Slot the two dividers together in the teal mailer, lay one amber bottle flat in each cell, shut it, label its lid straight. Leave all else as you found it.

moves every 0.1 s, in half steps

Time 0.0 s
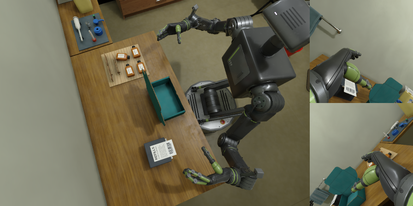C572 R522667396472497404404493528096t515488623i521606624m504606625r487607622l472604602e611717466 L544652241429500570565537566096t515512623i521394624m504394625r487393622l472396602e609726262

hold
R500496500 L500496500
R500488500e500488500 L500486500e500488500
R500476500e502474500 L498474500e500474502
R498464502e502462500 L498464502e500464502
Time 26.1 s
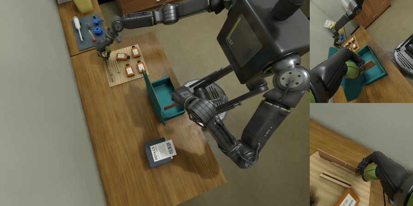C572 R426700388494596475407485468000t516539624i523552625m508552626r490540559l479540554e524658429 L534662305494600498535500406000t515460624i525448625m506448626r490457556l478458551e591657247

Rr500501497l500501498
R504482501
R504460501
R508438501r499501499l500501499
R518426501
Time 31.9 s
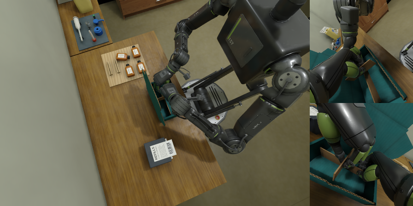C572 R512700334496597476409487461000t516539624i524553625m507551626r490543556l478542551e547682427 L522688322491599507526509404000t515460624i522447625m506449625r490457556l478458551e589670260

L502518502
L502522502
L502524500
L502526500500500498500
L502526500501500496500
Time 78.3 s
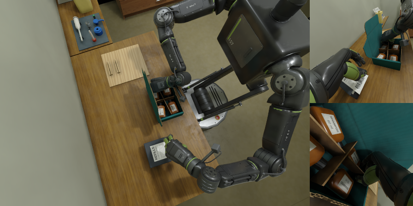C572 R503703340480587545407498464019t515523624i515571625m506544574r490540566l479539559e515638399 L525672262493591542586527456017t515469624i524437625m506437625r490460566l478461559e617658240

R502506498
R503502492
R504500490
R505498493
R505498497
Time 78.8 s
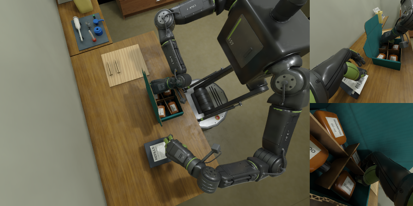C572 R504703338480587545407498464019t515523624i515571625m506544574r490540566l479539559e515639397 L525672262493591542586527456017t515469624i524437625m506437625r490460566l478461559e617658240

hold
hold
R500494502
R502472500i501499501e495478495
R503444496496502499500i500499501
R503424496483504495500
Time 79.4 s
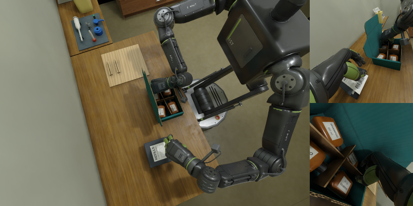C572 R504698337480588544407497464019t515523624i515571626m506544574r490540566l479539559e514635396 L524672262493591542586527456017t515469624i524437625m506437625r490460566l478461559e617659240

R502416500469504489500i500500499
R508420503460504485500i500500499
R518432501454504483500
R531442497451504480500e500498565
R542450493451504478500
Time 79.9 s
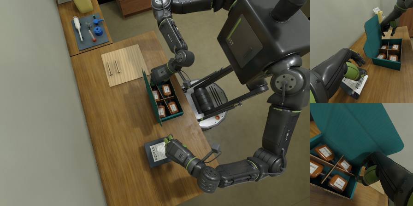C572 R508679335496599509405499468019t515523624i515570625m506544574r490540566l479539559e512631413 L524672262493591542586527456017t515469624i524437625m506437625r490460566l478461559e617658240

R544454489451502476500
R542456489453502478500
R542458491455502479500
R540462492458500481500
R532470493466500484500
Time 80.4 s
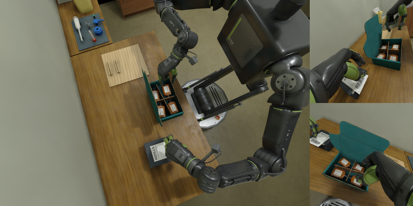C572 R519668331514595471405505470019t515523624i515570625m506544574r490540566l479539559e515637427 L525672262493591542586527456017t515469624i524437625m506437625r490460566l478461559e617658240

R521478495475502490500e508512524
R511488498487502494500e502500512
Re499498504
hold
hold
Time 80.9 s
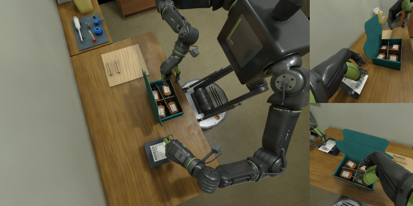C572 R523665329520588457405507469019t515523624i515570625m506544574r490540566l479539559e515638430 L524672262493591542586527456017t515469624i524437625m506437625r490460566l478461559e617659240

B499500500
B491502500
B477504500
B462507499
B451509499
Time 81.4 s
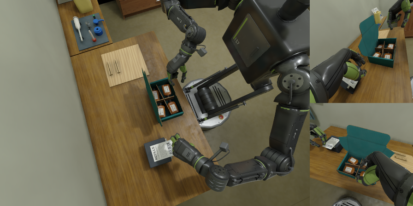C572 R534665331521588457405508470019t515523624i515571625m506544574r490540566l479539559e525638431 L535672263494591542586526456017t515469624i524437625m506437625r490460566l478461559e627658241

B448509500
B452508500
B463507499
B478504499
hold
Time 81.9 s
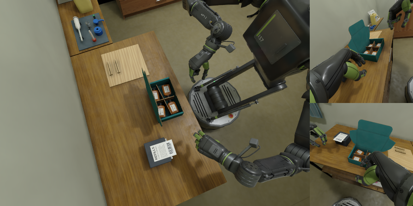C572 R557664333520588457405506470019t515523624i515571625m506544574r490540566l479539559e547638434 L557671266492591542586527456017t515469624i524437625m506437625r490460566l478461559e648659244

hold
hold
hold
hold
hold
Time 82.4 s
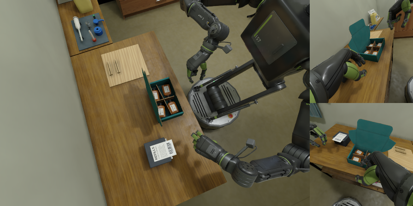C572 R555665333520588457405507470019t515523624i515571625m506544574r490540566l479539559e547638434 L556672266493591542586527456017t515469624i524437625m506437625r490460566l478461559e648658244

hold
hold
hold
hold
R486488496500502512500t500502500i500498500 L489490502505490497500t500507500i500493500m500494500
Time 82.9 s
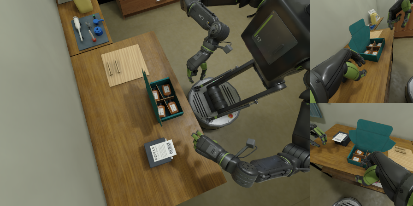C572 R554665333520588457405506470019t515523624i515570625m506544574r490540566l479539559e547638434 L555672266493591542586527457017t515469624i524437625m506437625r490460566l478461559e648658244

R467476491502504525500t501514497i501487497m500500498r500501498l500501499 L475484502511480496500
R448466484502504537500t500506499i500495499m500500499r500501500l500501500 L461478502517470493500
R436460480503506545500t501518495i502483495m500500497r500500498l501501498 L453474503522462489500
R431456477504508549500t499494502i499506502m500500501r500500501l501500501e487472466 L447470504524458488500m500499500
R429456476504508551500e489472466 L445468503524456490500
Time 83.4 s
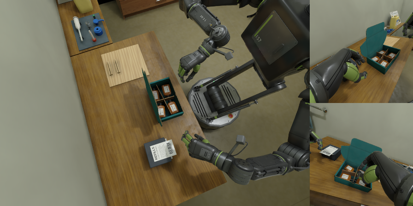C572 R537655327482590459408470474003t515534622i516561624m506544573r490540565l479539559e544632427 L543665266485582555597523492030t515476624i524430625m506431625r490460566l478461559e643659245

R427456476504506553500e493478470 L447468504524456490500
R427458476502508553500e495484469 L447468504524456490500
R427458476502508553500e495484471 L444468505526456488500
R427462474504506551500e497490471 L446470506526456488500
R421472475503506545500e498496473 L451470504524458490500
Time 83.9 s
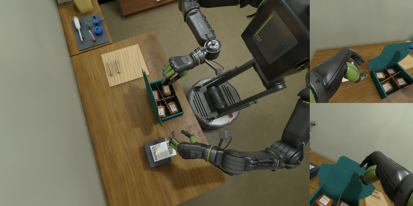C572 R514644319440572464431431478015t515526625i515568625m506544574r490541566l479539560e543628419 L527657267468570564593510535030t515476624i524430625m506431625r490460566l478461559e635658247

R423486475500506536500e498496473 L455472505520462491500
R436504482501502520500e500504478 L465478506515470492500
R454512486499500508500e502512490 L475482504511478494500
R477512494e502508490 L489490504507488497500
Re501502496
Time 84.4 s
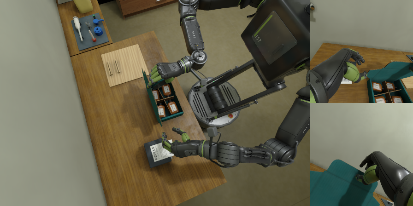C572 R501645315431563465440423479015t515525625i515568625m506544574r490541566l479539560e543628414 L519653267459564564584500554030t515476624i524430625m506431625r490460566l478461559e628658249

hold
R501496504 L502496502
R499500504
R496512501500500502500
R494526501499502506500 L502498502
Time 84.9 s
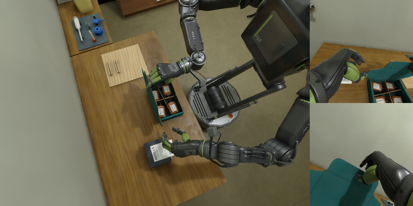C572 R500646315430562465441422479015t515525625i515568625m506544574r490541566l479539560e543629414 L519653267459564564584500554030t515476624i524430626m506431625r490460566l478461559e628658249

R500526502496502514500
R508518503493500519500
R511514506492500527500
R511510506489500531500e507528493
R512512504489500533500e508528489
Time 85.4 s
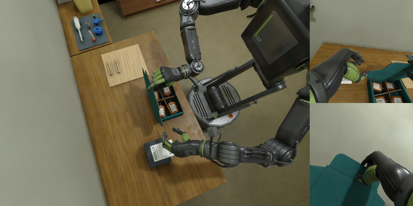C572 R501651315418542461460409486016t515525625i515569626m506544574r490541566l479539560e545637413 L519653267458564564584500554030t515476624i524430625m506431625r490460566l478461559e628658249

R510514504488500535500e508530485
R509516506488500535500
R509518506491500533500
R513526506492500527500i500495499
R521536509493500519500i500492499
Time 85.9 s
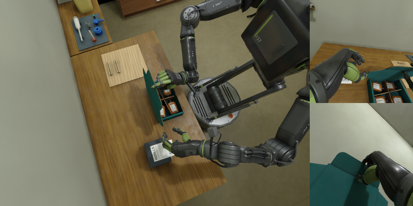C572 R504654316410513458488401496019t515526624i514578626m506544574r490541566l479539560e548645409 L519653267458564564584500554030t515476624i524430625m506431625r490460566l478461559e628658249

R524544512499500504500t501499500i501489499
R524552514506500487500t501507499i502485498e507518507
R514560512510502473500t502521494i504469494m500500497r500500497l500500498e504510513
R505568509514502466500t504534486i507450487l500500497
R493574505514502466500t504535482i508441482m500500497r500500497
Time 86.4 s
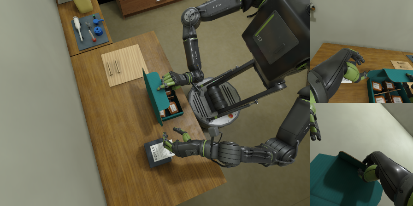C572 R510665318413527459474404491000t517548618i515567624m506544571r490541563l479539557e549649411 L520653267458564564584500554030t515476624i524430625m506431625r490460566l478461559e628658249

R488556502508500473500t503521488i508458483m500500497r500500497l501500497
R491544503507500481500t498474507i501500502m500500502r500500502l500500502
Rt498469507m500499503r500500502l500500502
R495530503t498465506i501494501r500500504l500500504
Rt499486501i501491499m500500502l500500502
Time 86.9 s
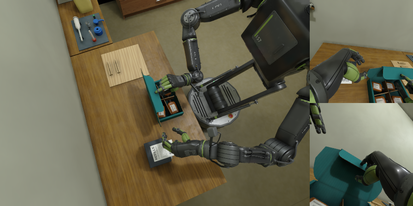C572 R509671318415535460467406488023t515521625i515577627m506543573r490540565l479539559e550651412 L519653267459564564584500554030t515476624i524430626m506431625r490460566l478461559e628658249

Rt500502500i501488499
Rt500509499i500487498m500501501
R503500505t500506500
R521490509 L499500504
R541478521501500494500i501492498e495490519 L497504508
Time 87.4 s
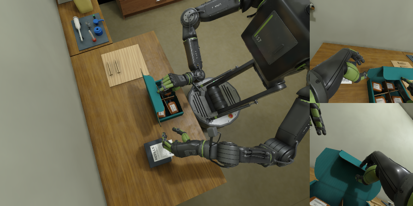C572 R512670319416537460465407488016t515524625i515567626m506544574r490540566l478539560e550651413 L519653267459564564584500554030t515476624i524430626m506431625r490460566l478461559e628658249

R544468543497498483500e492482547 L496504512
R532464568491496470500e494476578 L498504512
R509470584484494459500i500499499e500470603 L498506514500500500500
R490478589483492453500i500503500e508462615 L496508514
R478482586483490453500i499506501e516454614 L494508513
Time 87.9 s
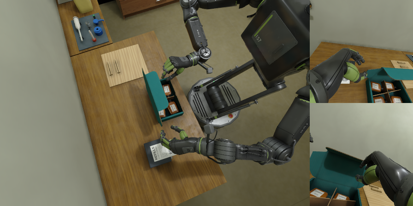C572 R516664338434558452437423494015t515524625i516564624m506544574r490540566l478539560e549644435 L517655270459564565584500554030t515476624i524430626m506431625r490460566l478461559e627660250

R473484581481490452500e523446609 L496510514
R466484572482490450500 L496512512
R457482564482490450500 L496510512
R449484553482492450500i500501500 L494508511
R440486543484492449500 L494508511
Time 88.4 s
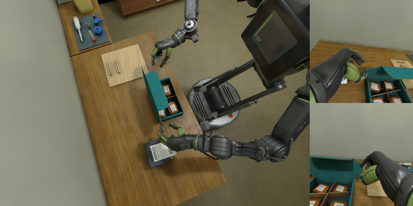C572 R506661353466571438411455497017t515524625i515568625m506544574r490540566l478539560e556630459 L516658272459564565584500554030t515476624i524430625m506431625r490460566l478461559e626661252

R434486534484490451500e507442521 L496506510
R433486526481490452500e495432503 L499506508
R445488517484492461500e489438490 L499504506e497504504
R462492508488494472500e487452482 L499502504e500502502
R469498503492496476500e486452475 L499500504
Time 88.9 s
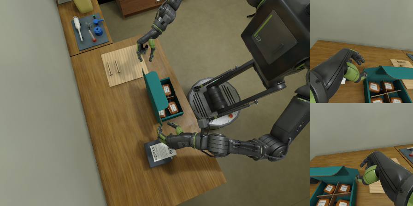C572 R490659359501568426400494493017t515524625i515569625m506544574r490540566l478539560e555615460 L514660274459564564584500554030t515476624i524430625m506431625r490460566l478461559e625662253

R472500500493498479500 L501502504
R482510485494500487500 L501502504
R496522473 L499500504
R503518480
hold
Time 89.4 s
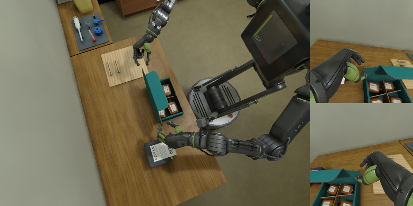C572 R487662355506565424400501493017t515524625i515569625m506544574r490540566l478539560e552611454 L514661275459564565584500554030t515476624i524430625m506431625r490460566l478461559e625663253

hold
hold
R504500499
hold
L502500498
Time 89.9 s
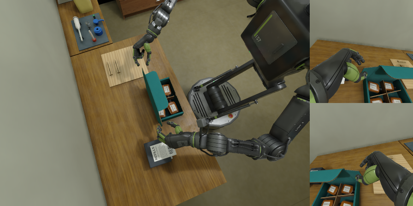C572 R487662355506565424400502493017t515524625i515569625m506544574r490540566l478539560e552612454 L514661275459564564584500554030t515476624i524430625m506431625r490460566l478461559e625663253

hold
hold
R502500498t500503499 L502498502i500502500m500501500
R502510488500498500500t500507499i500496500 L496508512t500496501i500506500m500505500
R504522474500496502500t500506500 L490520523
R503528468i500496500 L485526528500500502500t500496500i500506500m500505500
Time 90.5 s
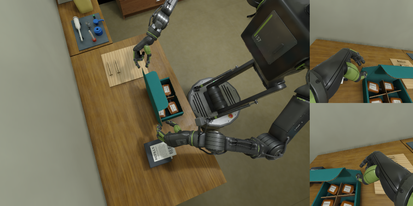C572 R488664353507565424400501492013t515528624i515568625m506544574r490540566l478539560e550613451 L513663276459564564584500554026t515474624i524434626m506433625r490460566l478461559e624664255

R503528470t500503500i500496500 L487524528t500494500i500506500m500505500
R505518481t500504500i500496500 L495516521500496502500i500506500m500505500
R506508491498504502500t500505500i500496500 L502508512500492502500t500496500i500506500m500505500
R509502497500508502500i500495500 L509500509500484502500t500495500i500506500m500505500
R510500502500516500500t500504500i500495500 L513500508500474500500t500495500i499506500m500505500
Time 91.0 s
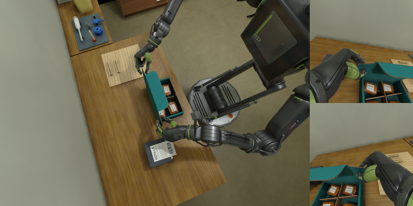C572 R488670347505565424400500494003t515534625i515561625m506544574r490540566l478539560e549621449 L511668282453564561580501560010t515467625i524443626m506441626r490460566l478461559e624668258

R514498502500526500500t500505500i501495500 L513500510500468498500t500495500i499506500m500501500
R516500503500534500500t500505500i501495500 L513500510500466500500t500495500
R516498501500538500500t500505500i501495500e500532490 L513498510500464500500t500495499i500503499
R516498499500540500500t500505500i500495500e495522481 L512498512500464500500t500496500
R517498497500540500500t501505498i501494498 L512498514500464500500t501491496i499507497m500507497r500500499
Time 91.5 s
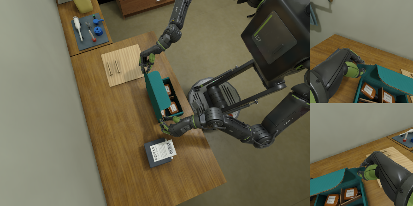C572 R491670348482565426403500525000t515539625i516556626m506544574r490540566l478539560e550630449 L513668283436564544557500582002t515462625i524448626m506441626r490460566l478461559e624676267

R519500495500538500500t502515494i502485493m500500497r500500497l501500498 L511498518498464500500t502482493i497511496m499512495r500500497l501500498
R522500491500538500500t504524489i505477488 L511498522498466500500t504476489i496514494m499516492
R525500486500538500500t504525489i505476488m500500497r500500497l501500497 L512498528500466500500r500500497l501500497
R530502474500538500500i505475488m500500497r500500497l501500497e481516432 L510500538500466500500r500500497e471514556
R536504465498536502500t506521490m500500497r500500497 L506502550500468502500l500500498e468510558
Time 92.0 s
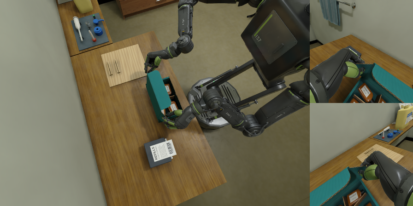C572 R494670347458565436416500555000t513544623i516555625m506544571r490540563l479539557e547636437 L516669286426564522530500596000t514459623i524449625m506443625r490460563l479460556e619681280

R536506455495524505500t506519491i505475488m500500497r500500497l500500498e492534426 L499502555501478508500t505479491i495516493r500500497l500500498e473504540
R528508452495514507500i505474488m500500497r500500497l500500498e502544438 L494504550500488510500i494519492m500509496l500499498e483498520
R518508466e504532460 L494504536i494519493m500505498r500499497l500499498e489496508
Rt499520491m500500497r500501497l500501498 Le493496505
R509506481498494498500 L495502519500506500500t499478490i495521492r500499498l500499498
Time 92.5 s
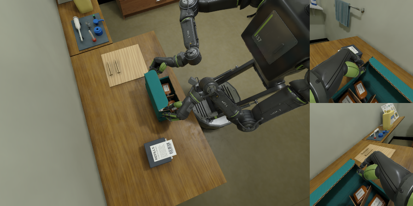C572 R499670342443560445430498571000t519544623i516557626m506544567r490540559l479539554e547643426 L516669293420559508512502599000t518458624i518444627m506446624r490460558l478459553e616681285

Rt498519491m500500497l500501498 Lt500480490i501524490r500499498l500499498
R509506481498492498500 Li503521492m500507497
Ri505472487m500501498r499501499l500501499 L495502515502506498500
R509504483498490498500 L495500519502504498500t498480491r499498499e488494502
R508504485498488500500 L495498521502500498500e484492499
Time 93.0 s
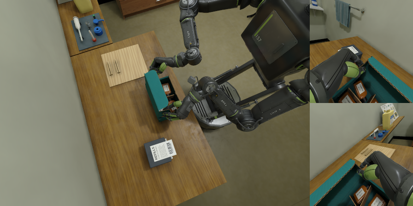C572 R499670342442560444430498571000t518544623i516557626m506545563r490542557l478541552e547643426 L516669294420560507511502599000t517458623i517443627m506445624r490459556l478458551e615681285

R516508488497488506500t497518492r500501499l500501499 L504504525499502504500
R528514490494490511500e513528510 L514510527498504512500t498481491
R536518492494490515500e520544511 L522514528495506515500
R537522494493492517500e525552508 L526518528495508517500t497482492i502523491
R537528496493492521500e531558511 L528526527495508521500
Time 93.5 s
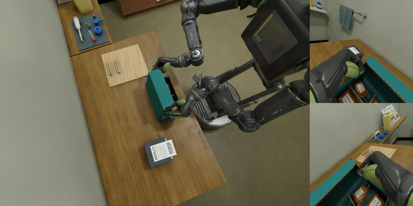C572 R503672344437550441429492570000t518543623i516557626m506545563r490543556l478542551e551651429 L520671296414551502507508599000t516458623i518442627m506444624r490457556l478458551e621684285

R539534498492492523500e538562516 L530532525494508523500
R538542502492492523500e542560517 L532536525492508525500t495482492i497522492
R536544506490492523500e544556519 L531540523492508527500
R527542510493492519500t497519491i505472486r500501500e541548521 L528540513493508521500
R515532510496494514500e537536522 L524534502494508515500t495481491i500526488m500507497
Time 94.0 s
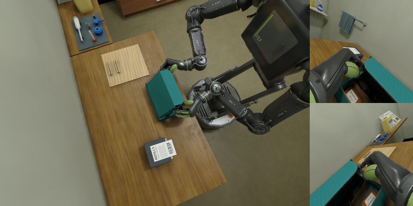C572 R511679347429531437431483570000t517543624i517556626m506545563r490543556l478542551e561666435 L528677298405531500505517598000t516458624i517443627m506445624r490457556l478458551e636689282

R507520505499494506500e522520514 L514522500
Rt499523490 Li500523490m499505498
L502506502t493478490i497518493m499502499
Lt491477489i496516493
Rt499518493i504481492 Li495516494m500499501
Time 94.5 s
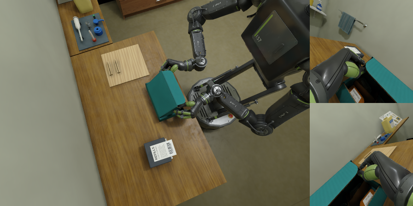C572 R512681348428525435431481570000t516540624i516554625m506545563r490543556l478542551e564668436 L530680298403526501505518598000t519460624i526445627m505449623r490457556l478458551e639689281

R502506498t499506498i501493498
R502504500t500499500i500501500e508508503
Rt500497500i500503500e514512504
R504504501t500496500i500505500e516514503 Lt489478490i495518493m500501500
R523498506t499484500i499517500m500498503r500498503l500498504e527522510
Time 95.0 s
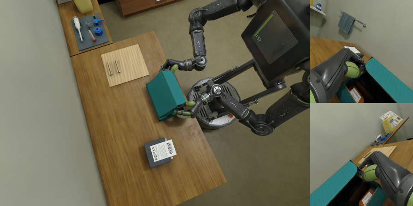C572 R512682349429527435430481569000t516537624i516557625m506545563r490543556l478542551e567670437 L530680298403526501506518598000t519460624i524444627m506448624r490457556l478458551e639689281

R546486514502498500500t499484499m500499503r500499503l500499503e530522517
R561474522510500500500t499489500i499510500m500499507r500498506l501498506e521508522 Lt490479490i496520492
R563468524519500497500m500500506r500499503e509498520 Li496521491
R551462522533498495500m500500506l500500503e492486513 Li497523490
R536460516546498493500m500500502r500500502l500500502e479480503 Li498521491
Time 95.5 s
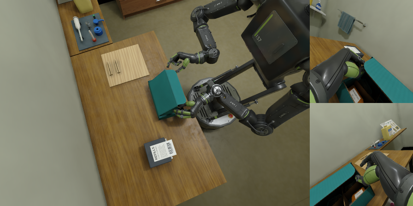C572 R527674355430540441429471564019t515523625i515571625m507544571r490541561l478540557e570672442 L530681298403526501506519598000t518461624i526447627m506448624r490457556l478458551e639689281

R527456508550494492500m500500502l500500502e471476491 Li494515494m500507495
R522458502548490490500m500500502r500500502e466472484
R512462488545484487500r500500502e461468480
R500466474541478484500m500500502r500500502l501500501e459462477 Li495517492m500504497
R490470460538472480500
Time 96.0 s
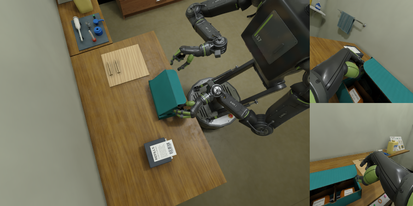C572 R530667354442567454419458540019t515523625i515571625m507543574r490541564l478540559e561664437 L530680298403526502507519598000t517461624i524446627m506450622r490457556l478458551e639689281

R484474449532466477500r500499501l501499501
R481476442528464476500r500499501
R479478442526464476500
R479478442526464476500
R479478442528464476500e466448458
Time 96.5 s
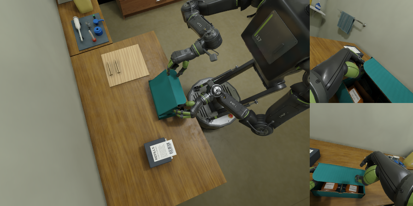C572 R525661337476590464404473497019t515523625i515571625m507543574r490540566l479539560e552652429 L530680298403526502507519598000t517461624i525446626m506450622r490457556l478458551e639689281

R479478442528464476500e467444452
R481482442526464476500e474448447
R484494447522468477500
R487512455519474481500 Lm499504499
R492532474512484490500
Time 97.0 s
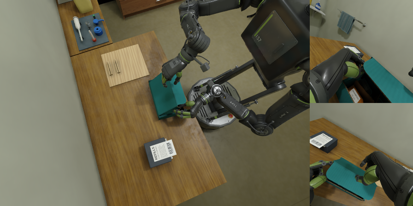C572 R522661324503598483406497466019t515523625i515571625m507543574r490540566l479539560e546641415 L530680298403526502507519598000t517461624i525446626m506450622r490457556l478458551e639689281

R497538491
R502526500
R502508502
hold
hold
R504500503500502500500 L500500498t495483493i496514495m500502499
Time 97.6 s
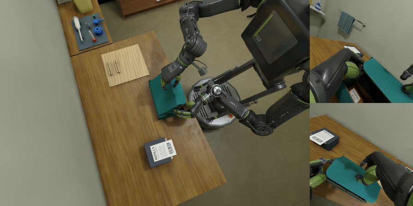C572 R522666324503598483406497465019t515523625i515571625m507543574r490540566l479539560e547643415 L530680298403526502507519598000t517461624i525446626m506450623r490457556l478458551e639689281

R506502503500504500500 L500498498t497494498i499505499m500501500
R506504503 L502500498t500501500i500499500m500499500
R508506503500502500500 L506500499t500503500i500497500m500496500
R508506503500504500500 L525492506t499504500i500495499m500494500
R508506503 L551484512498500500500t497514499i500481498m500484501r500500503l501502502
